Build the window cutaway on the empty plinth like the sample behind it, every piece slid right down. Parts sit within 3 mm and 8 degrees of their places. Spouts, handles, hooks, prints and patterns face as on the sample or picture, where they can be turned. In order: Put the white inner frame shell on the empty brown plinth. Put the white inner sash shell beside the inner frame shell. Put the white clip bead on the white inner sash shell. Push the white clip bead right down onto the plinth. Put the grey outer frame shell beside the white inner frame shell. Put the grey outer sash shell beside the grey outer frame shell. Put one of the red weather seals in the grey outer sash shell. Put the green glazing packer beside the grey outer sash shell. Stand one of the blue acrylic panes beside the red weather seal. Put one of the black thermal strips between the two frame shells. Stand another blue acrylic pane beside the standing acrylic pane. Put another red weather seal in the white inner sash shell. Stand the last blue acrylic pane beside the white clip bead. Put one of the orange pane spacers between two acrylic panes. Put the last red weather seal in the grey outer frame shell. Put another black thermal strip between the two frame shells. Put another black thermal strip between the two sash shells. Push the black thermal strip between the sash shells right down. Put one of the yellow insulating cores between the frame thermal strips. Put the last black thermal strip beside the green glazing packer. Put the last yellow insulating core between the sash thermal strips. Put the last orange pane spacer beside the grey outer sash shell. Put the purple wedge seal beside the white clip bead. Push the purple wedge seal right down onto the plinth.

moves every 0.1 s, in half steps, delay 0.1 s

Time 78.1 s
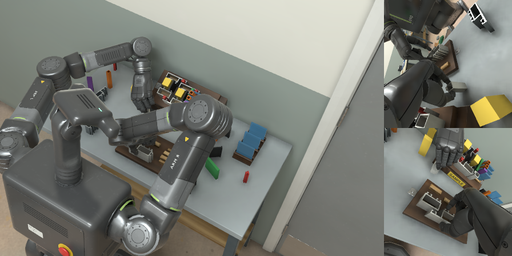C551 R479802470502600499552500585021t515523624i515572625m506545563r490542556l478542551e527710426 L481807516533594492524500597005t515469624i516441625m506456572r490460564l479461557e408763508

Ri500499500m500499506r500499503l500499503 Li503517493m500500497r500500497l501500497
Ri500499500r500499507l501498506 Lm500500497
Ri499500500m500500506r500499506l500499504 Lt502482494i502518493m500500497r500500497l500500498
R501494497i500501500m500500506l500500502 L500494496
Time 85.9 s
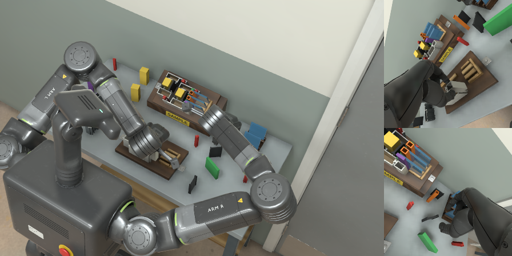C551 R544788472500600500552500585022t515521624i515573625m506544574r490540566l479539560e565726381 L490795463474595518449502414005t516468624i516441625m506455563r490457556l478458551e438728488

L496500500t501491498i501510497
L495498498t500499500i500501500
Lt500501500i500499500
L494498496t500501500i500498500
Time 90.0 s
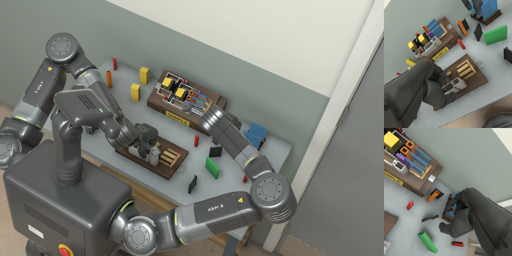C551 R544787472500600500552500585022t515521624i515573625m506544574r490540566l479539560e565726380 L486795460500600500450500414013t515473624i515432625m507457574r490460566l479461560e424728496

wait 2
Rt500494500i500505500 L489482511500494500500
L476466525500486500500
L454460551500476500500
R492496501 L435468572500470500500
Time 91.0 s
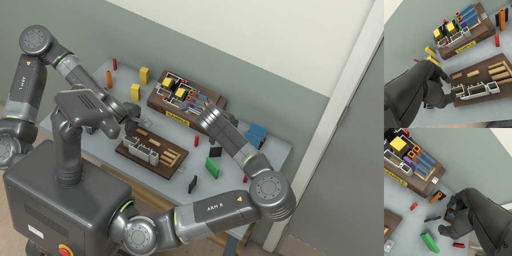C551 R539786474500600500546500589030t515516624i515578625m506544574r490540566l479539560e564724383 L469787480500600500476500403013t515473624i515433625m507457574r490460566l479461560e397726502

R397498527500460500500e482484551 L422492588500464500500
R393498529501458502500e477482555 L421494591501466502500
R392498527501456502500e476486557 L421496591503464501500
R392498527501456502500e475492560 L421496591503464501500
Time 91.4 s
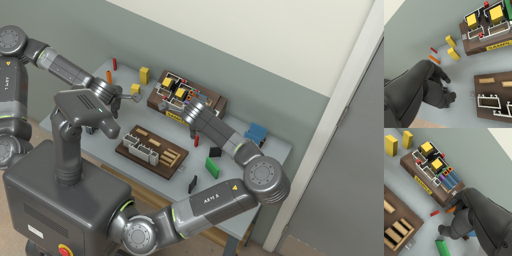C551 R519785479500600500520500598030t515516624i515578625m506544574r490540566l479539560e560721394 L454786498500600499500499400013t515473624i515433625m507457574r490460566l479461560e379730502

R394502526500458500500e472494563 L422496590500464500500
R396504525500460500500e469498567 L422496590500464500500
R396502525500458500500e467502568 L422498590503464501500
R394504526501458502500e465506568 L422500590503464501500
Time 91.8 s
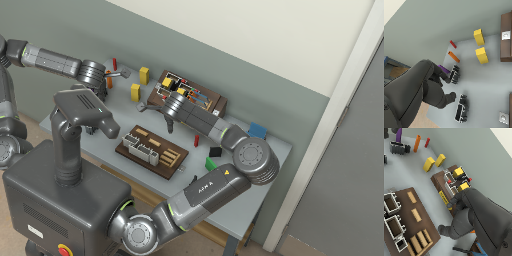C551 R498786485501600499492501600030t515516624i515578625m506544574r490540566l479539560e554720407 L439786516500600499524499403013t515473624i515433625m507457574r490460566l479461560e365735499

R394506526501458502500e460510571 L424502589501464502500
R396508525501458502500e457512569 L424500589500464500500
R398510525501458502500e456518568 L425502587500466500500
R398510526501458502500e453524569 L428500583502466499500
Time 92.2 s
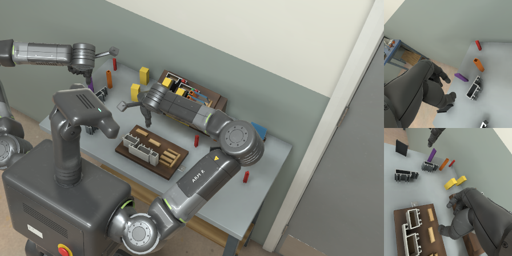C551 R478788490501600499463501593030t515516624i515578625m506544574r490540566l479539560e545722420 L424786534500600499547499412013t515473624i515433625m507457574r490460566l479461560e357739497

R398514525501458502500e451534570 L438502571503472501500
R398516525501458502500e444534568 L453500554503478501500
R400520524503458501500e441542567 L475500530503488501500
R401522523503458501500
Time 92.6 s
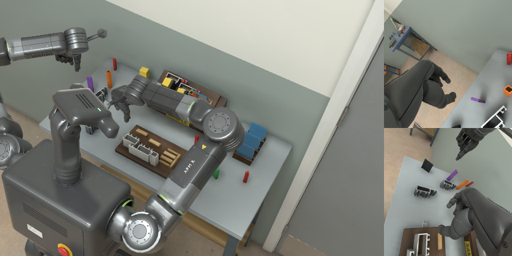C551 R457791496500600499438501579030t515516624i515578625m506544574r490540566l479539560e534729434 L412787548500600499562499422013t515473624i515433625m507457574r490460566l479461560e355741496

R403532522500458500500
R413542520500462500500
R439550514501468502500e456586546
R468548507503480501500e483582527
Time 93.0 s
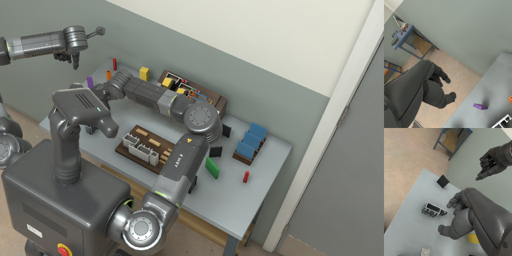C551 R439798500501600499419501559030t515516624i515578625m506544574r490540566l479539560e523742445 L412787548500600500563500422013t515473624i515433625m507457574r490460566l479461560e355740496

R492534501503490501500
L503494497500500500500
hold
R500498496500500500500
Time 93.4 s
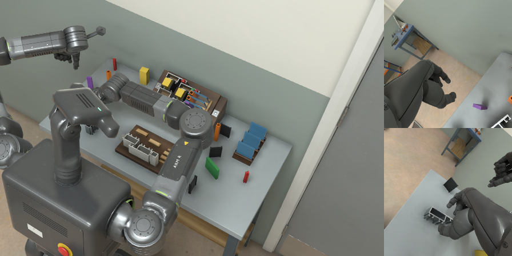C551 R436804501500600500415500553030t515516624i515578625m506544574r490540566l479539560e523749447 L412787548500600500563500422013t515473624i515433625m507457574r490460566l479461560e355740496

L499498498
R501498497
hold
R503496497 L503496497
R505496496
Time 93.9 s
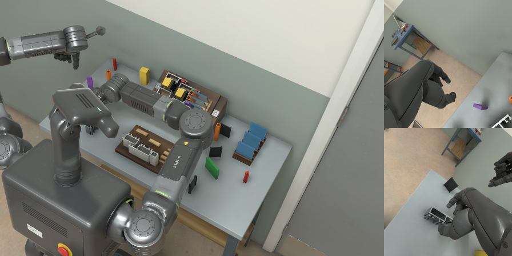C551 R436804501500600500415500553030t515516624i515578625m506544574r490540566l479539560e523749447 L412787548500600500563500422013t515473624i515433625m507457574r490460566l479461560e355741496

L503496497
hold
hold
R501510497t500503500i500499500e501520502
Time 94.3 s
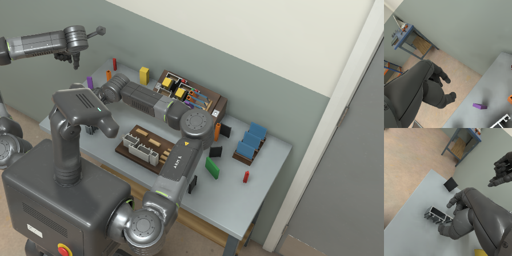C551 R437804501500600500415500553030t515516624i515578625m506544574r490540566l479539560e523749446 L412787548500600500563500422013t515473624i515433625m507457574r490460566l479461560e355740497

R501524497t500506500i500495500e502538504
R501534497t500506500e500544504
R501532497t500505500i500495500e498540505
R501518497t500504500i500496500e497526503
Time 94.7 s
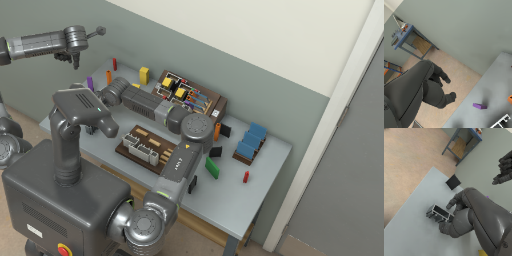C551 R437809501500600500415500553022t515522624i515573625m506544574r490540566l479539560e523756447 L412787548500600500563500422013t515473624i515433625m507457574r490460566l479461560e355740497

Rt500504500i500496500
Rt500504500i500496500
Rt500504500i500496500
Rt500504500i500496500
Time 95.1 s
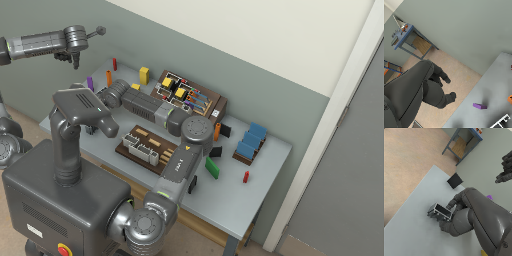C551 R437810501500600500415500553015t515526624i515568625m506544574r490540566l479539560e524757447 L412787548500600500563500422013t515473624i515433625m507457574r490460566l479461560e355741497

Rt500504500i500496500
Rt500505500i500495500
Rt500504499i500496499
Rt501512497i501489497m500500498r500501498l500500498
Rt502519493i503482493m500500497r500500497l501500497
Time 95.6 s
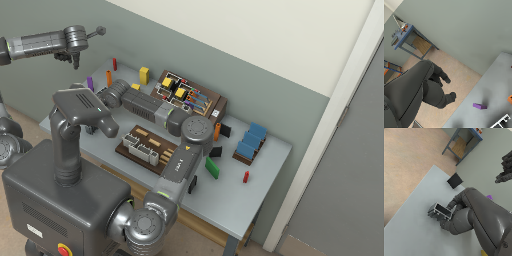C551 R437810501500600500415500553012t515528625i515566626m506544574r490540566l479539560e524757447 L412787548500600500563500422013t515473624i515433625m507457574r490460566l479461560e355741497

Rt502521493i503480493m500500497r500500497
Rt502521493i504479493m500500497r500500497l501501497
Ri503479493m500500497r500500497
Rm500500497r500500497l500500498
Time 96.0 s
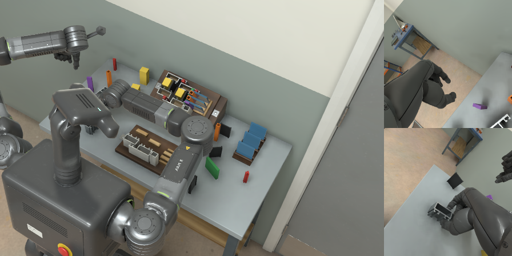C551 R437810501500600500415500553010t515530624i517565625m507544570r490540562l479540556e524757447 L412787548500600500563500422013t515473624i515433625m507457574r490460566l479461560e355741497

Rm500500497r500500497l500500498
hold
R501494497m500500497r500501497l500501498
R501480497500506500500
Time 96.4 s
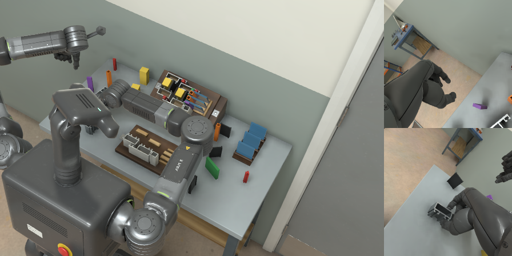C551 R437810501500600500415500553010t515530624i515564625m507544567r490540559l479540554e524757447 L412787548500600500563500422013t515473624i515433625m507457574r490460566l479461560e355741497

R505464496500512500500m500500497l500501498
R515458494500524500500
R529464490500534500500m500501498r499501499
R539472489500540500500
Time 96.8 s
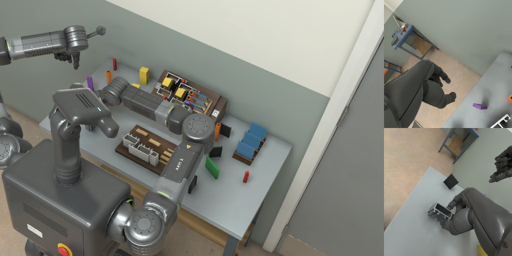C551 R438805501500600500422500562010t515530624i515565625m507544564r490541557l478541552e526751445 L412787548500600500563500422013t515473624i515433625m507457574r490460566l479461560e355741497

R542478487500540500500
R542484487500540500500r500502499
R542488487500540500500e521470483
R542488487500540500500e522468480
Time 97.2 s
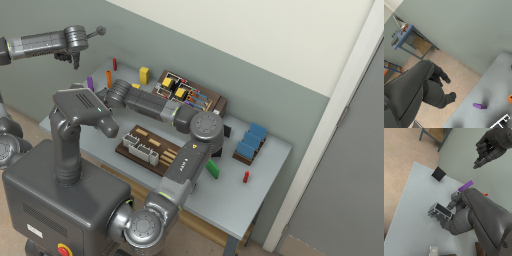C551 R447801499500600500442500581010t515530624i515565625m507545563r490543556l478541551e532745442 L412787548500600500563500422013t515473624i515433625m507457574r490460566l479461560e355741497

R544488486500540500500
R546490485502542499500
R546494485500542500500
R546492485500542500500
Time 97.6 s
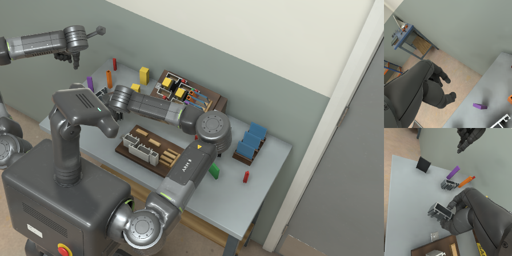C551 R455800496500600500466500594010t515530624i515565625m507545563r490543556l478541551e535741438 L412787548500600500563500422013t515473624i515433625m507457574r490460566l479461560e355740496

R544494486500540500500
R544496486500540500500
R544496486500540500500e503486492
R544496486499540498500e505484491
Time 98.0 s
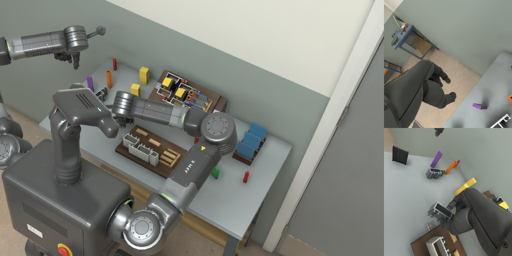C551 R464799494499600501493499600010t515530624i515565625m507545563r490543556l478541551e538739435 L412787548500600500563500422013t515473624i515433625m507457574r490460566l479461560e355741497

R544496486499540498500e503484492
R544498486500540500500e503486492
R544498486502540499500e504492494
R546500485502540499500e502494495
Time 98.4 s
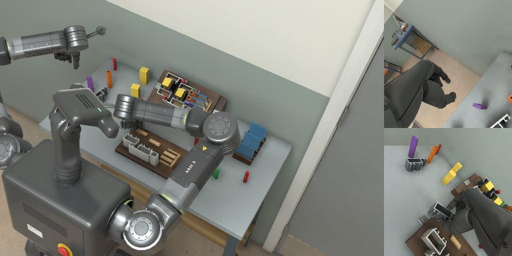C551 R473799492500600501521499598010t515530624i515565625m507545563r490543556l478541551e539736434 L412787548500600500563500422013t515473624i515433625m507457574r490460566l479461560e355741497

R544502486499540498500
R537512489500534500500t501521493
R525520492500524500500
R513516495500512500500
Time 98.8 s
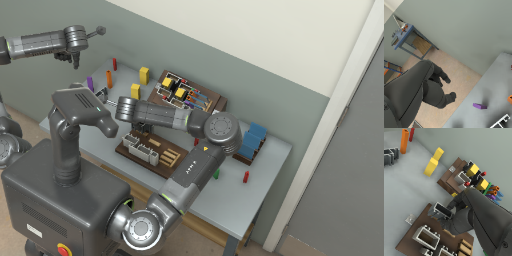C551 R480801490500600501544499590010t515530624i515565625m507545563r490543556l478541551e540736433 L412787548500600500563500422013t515473624i515433625m507457574r490460566l479461560e355740496

R505504496
hold
hold
hold
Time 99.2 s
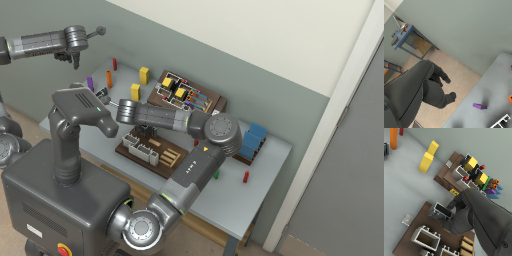C551 R481802490500600501547499588010t515530624i515565625m507545563r490543556l478541551e540737433 L412787548500600500563500422013t515473624i515433625m507457574r490460566l479461560e355740496

R501500497501502502500
R501502497503504501500
R503506497503504501500
R501510497
R501516497
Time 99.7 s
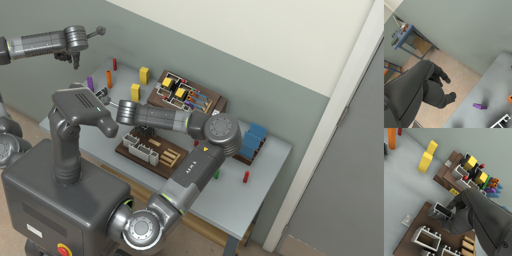C551 R482803490500600502549499587010t515530624i515565625m507545563r490543556l478541551e540738434 L412787548500600500563500422013t515473624i515433625m507457574r490460566l479461560e355740496

R499520498
R501514497
hold
hold
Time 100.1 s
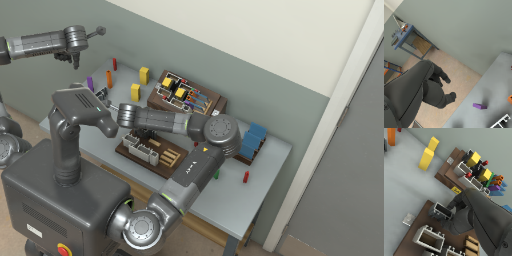C551 R482807490499600502549499587010t515530624i515565625m507545563r490543556l478541551e540740434 L412787548500600500563500422013t515473624i515433625m507457574r490460566l479461560e355740496

R500498496t501516495i503484495
Rt500505499i501494499
Rt500499500i500501500
Rt500499500
R501492497t500498500i500501500
R502484499t500498500i500502500
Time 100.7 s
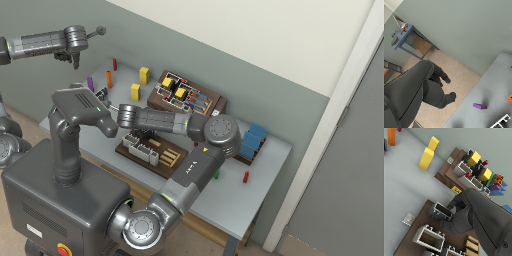C551 R481806490499600502549499587013t515528624i515567626m507545563r490543556l478541551e540740434 L412787548500600500563500422013t515473624i515433625m507457574r490460566l479461560e355740496

R502472499t500496500i500503500
R501466497
R499474498t500497500m500499502r500499502l500500502
Rm500499506r500498504
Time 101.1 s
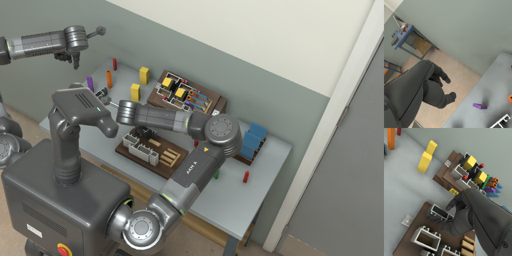C551 R482801490500600502549498587019t514524624i515570626m507545563r490543556l478541552e540737433 L412787548500600500563500422013t515473624i515433625m507457574r490460566l479461560e355740496

Rr500497505l501498505
R501498497m500500506r500499506l500499503
Rm500500502r500500504l501498505
R505484496500502500500m499500502r500501503e500486496 L502486495502498499500t500507500i500494500
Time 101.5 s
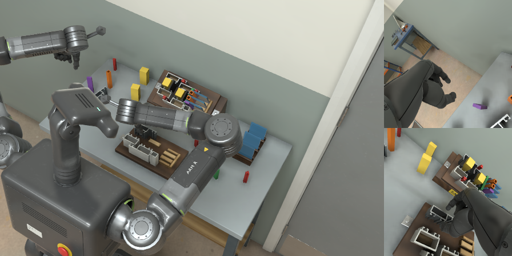C551 R482801490500600502549499587019t514524624i515570626m507544570r490541563l478540556e540737433 L412787548500600500563500422013t515473624i515433625m507457574r490460566l479461560e355740496

R510462494500508500500m499500502r500500502e501476491 L507468491503496497500t500511500i500489500
R534444488500514500500r500500502l500500501e514466477 L523454482508494493500
R565438480500520500500m500500502l500500501 L547448468510490487500
R594446470498524501500m500500502r500499501 L571468451514488486500
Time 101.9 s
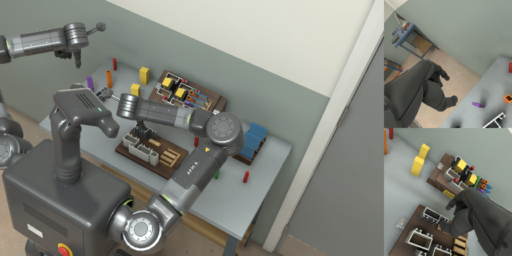C551 R488792488500600502556498583019t514524624i515571626m506544572r490541565l479539559e543732428 L416780546505600504566500425029t515483624i515422625m507457574r490460566l479461560e357738497

R609462466498526501500m500500502 L583498444515486485500e548482517
R616474466498528501500 L579532446515486485500e545480514
R616482466499528498500 L567558453515486483500e545488514
R616488466499528498500 L548578463515486483500
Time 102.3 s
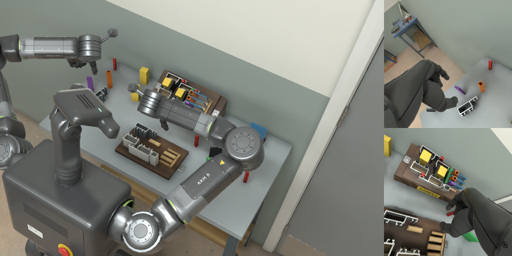C551 R510787482499600501570500571019t514524624i515571626m506543574r490540566l479539560e555731415 L432785536514598516573500431029t515484624i515422625m507457574r490460566l479461560e366735500

R616492466499526498500e546510427 L532588474515486485500
R616498466497526499500e540512429 L519584483513488488500
R614500466497526499500e537514431 L509568490510492492500
R602502469500524500500e528514441 L502542495507496495500
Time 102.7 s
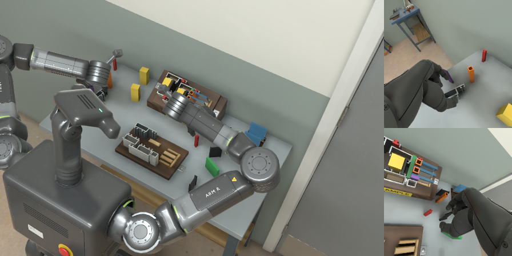C551 R532786476500600500582500557019t514524624i515571626m506543574r490540566l479539560e563733400 L437801533520595525578500437029t515484624i515422625m507457574r490460566l479461560e371741503

R583504475500520500500 L499518498503498497500
R553504482499514498500 L499504498
R527502491
hold
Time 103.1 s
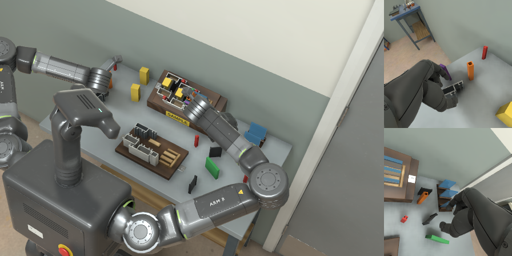C551 R545787472500600500587500549019t514524624i515571626m506543574r490540566l479539560e566735393 L437804533521594527579500438029t515484624i515422625m507457574r490460566l479461560e371742503

hold
hold
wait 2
R497498499
R495498498
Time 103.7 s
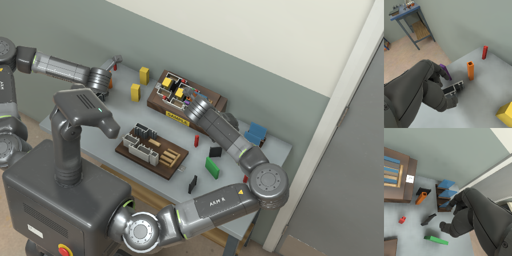C551 R545787472500600500587500549019t514524624i515571626m506543574r490540566l479539560e566735394 L437804533521594527578500438029t515484624i515422625m507457574r490460566l479461560e371742503

hold
hold
hold
L499510498t500497500i500503500
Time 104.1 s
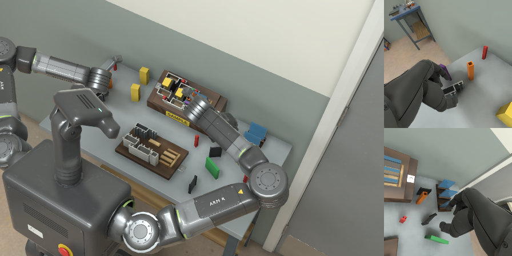C551 R544787472501600500587500549019t514524624i515571626m506543574r490540566l479539560e566735394 L437804533521594527578500438029t515484624i515422625m507457574r490460566l479461560e371742503

L499524498t500495500i500505500
L499534498
L499530498t500496500i500505500
L499518498t500497500i500505500
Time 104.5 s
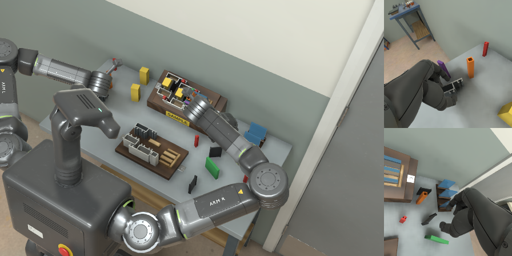C551 R544787472500600500587500549019t514524624i515571626m506543574r490540566l479539560e566735394 L437809533521594527579500438022t515479624i515427625m507457574r490460566l479461560e372745504

Lt500497500i500505500
Lt500497500i500505500
L499498498t500497500i500505500
Lt500497500i500505500
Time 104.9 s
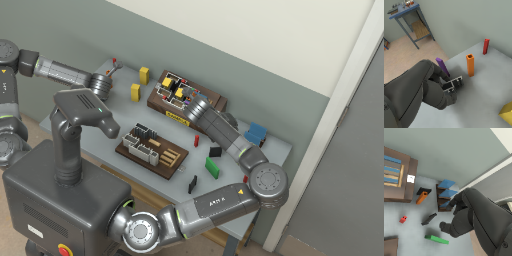C551 R544787472501600500587500549019t514524624i515571626m506543574r490540566l479539560e566735394 L437810533521594527578500438016t516476624i515433626m507457574r490460566l479461560e372745504

Lt499497500i500506500
Lt499497500i500506500
Lt500497500i500504499
Lt501489497i502511496m500500498r500500498l500500498
